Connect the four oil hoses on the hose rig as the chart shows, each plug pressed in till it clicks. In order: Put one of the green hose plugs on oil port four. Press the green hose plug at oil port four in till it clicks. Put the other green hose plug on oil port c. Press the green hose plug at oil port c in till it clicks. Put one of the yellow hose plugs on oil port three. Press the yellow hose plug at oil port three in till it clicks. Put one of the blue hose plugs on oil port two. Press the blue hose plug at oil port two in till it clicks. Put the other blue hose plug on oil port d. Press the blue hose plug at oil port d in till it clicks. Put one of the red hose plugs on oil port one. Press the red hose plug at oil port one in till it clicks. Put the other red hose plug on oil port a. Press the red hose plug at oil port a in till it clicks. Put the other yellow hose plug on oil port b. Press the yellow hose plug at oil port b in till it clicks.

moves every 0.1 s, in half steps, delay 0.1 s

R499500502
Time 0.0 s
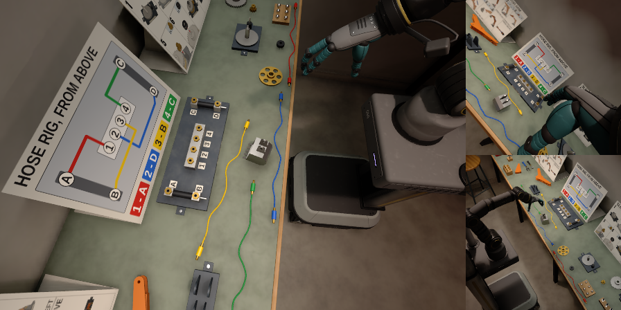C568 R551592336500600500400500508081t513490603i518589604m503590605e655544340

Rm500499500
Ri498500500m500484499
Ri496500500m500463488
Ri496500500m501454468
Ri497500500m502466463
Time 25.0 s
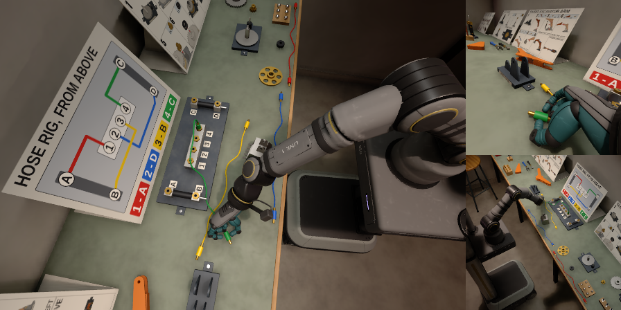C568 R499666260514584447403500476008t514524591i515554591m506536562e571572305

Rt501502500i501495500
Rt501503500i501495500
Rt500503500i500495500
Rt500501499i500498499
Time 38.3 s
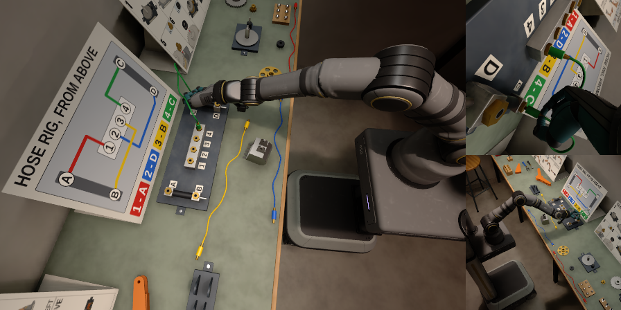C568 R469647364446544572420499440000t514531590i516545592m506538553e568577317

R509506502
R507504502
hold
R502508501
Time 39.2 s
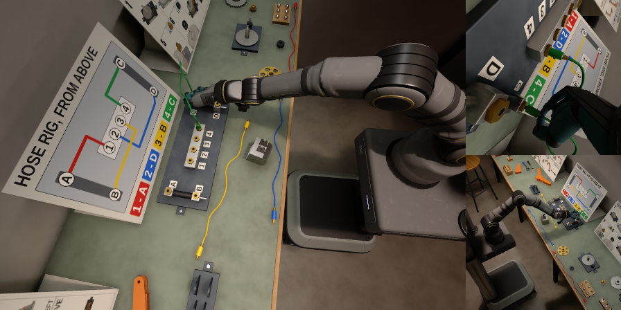C568 R470647364446544572420499440000t514531590i516545592m506538553e569576317

R503522503
hold
R501520504
hold
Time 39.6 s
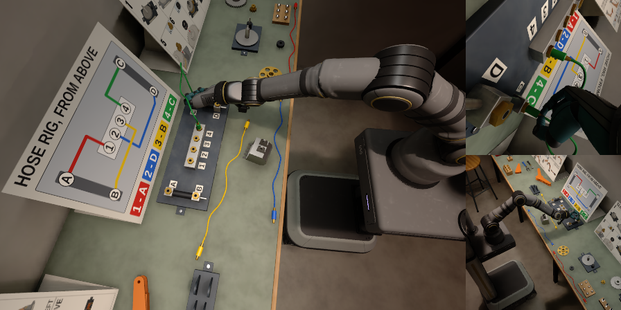C568 R470648364446544572420499440000t514531590i516545591m506538553e568576317

hold
R502510501
R502506501t501502499i501498499m500500502
R502500501t500495501i499508500m500499506
R502498501t499489501i498514500m499500507
R501494502t499489502i498514500
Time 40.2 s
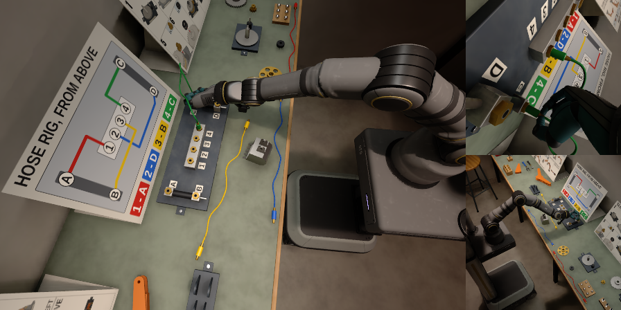C568 R470648364447545572420500440000t515530590i516546591m506537555e569576317

R500490500t500493501m500500505
R503488497t500497499i500503500
R508484490
R517474479t500500499
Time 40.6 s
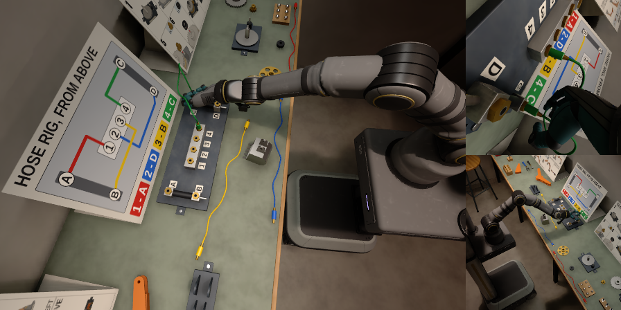C568 R471647364447545572420500440016t514519591i514560591m505537562e569575317

R528466466496502499500
R543452452487504497500
R557444442478508495500
R573436431463514493500
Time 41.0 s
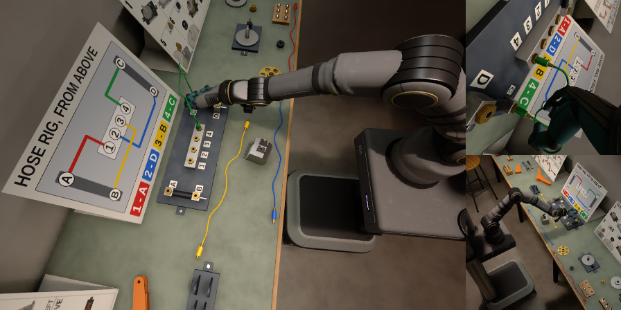C568 R475642359448547571419499441016t514520590i514560591m506537563e573568313

R586434424452518490500
R587438415443522486500
R582444409438522485500
R565454398436524486500
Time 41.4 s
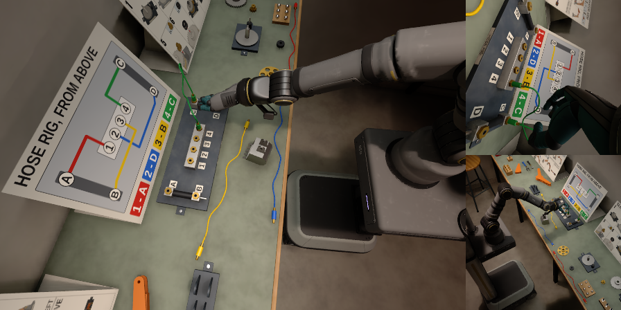C568 R489632346457566561414490450016t514520590i514560591m506537563e589553311

R543464388436524486500
R519478375436524486500
R500488366436522486500
R490494360436522486500
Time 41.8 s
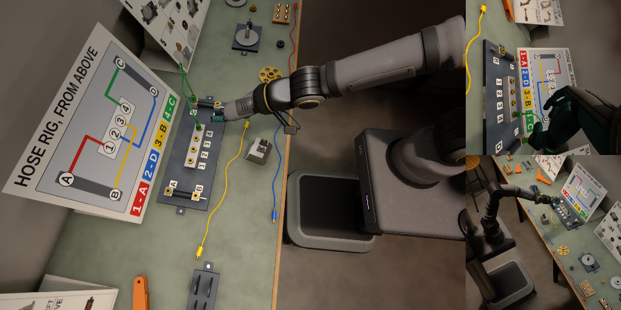C568 R499626327470588537407482469016t514520590i514560591m506537563e602546311

R486500359436522486500
R481508362436522486500
R475520366437522487500
R467536372439522487500
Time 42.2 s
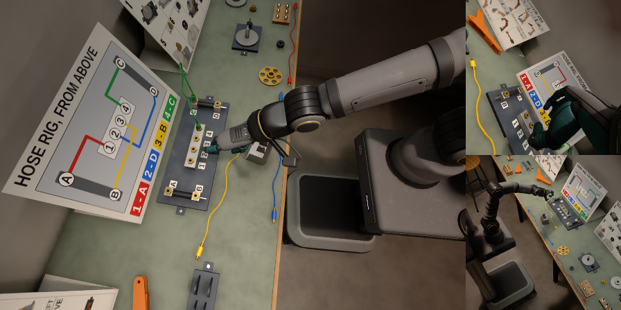C568 R497626302482598505402482489016t514520590i514560591m506537563e600547308

R459552381441522486500
R452566388441522488500
R448576396444520490500
R452582409450518492500
